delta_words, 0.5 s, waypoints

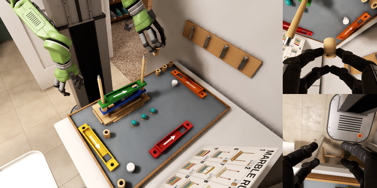R -294 629 555, -7 100 6, 67 0 74, 44, tips 18 -30 147, 18 30 147, -18 30 147, -18 -30 147. L 95 407 604, 60 77 -24, 37 0 93, 19, tips 18 17 146, 18 -18 146, -18 -6 142, -18 7 142. Base. Camera 1446, 4 76 65, 100 -6 0

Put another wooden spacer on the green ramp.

R right 0 tipaway 0 open 1t500500500i500500500m500500500r500500500 L left 49 up 43 near 49 tipaway 0 close 15t500489496i500517494m500503498r500497498 B500500500
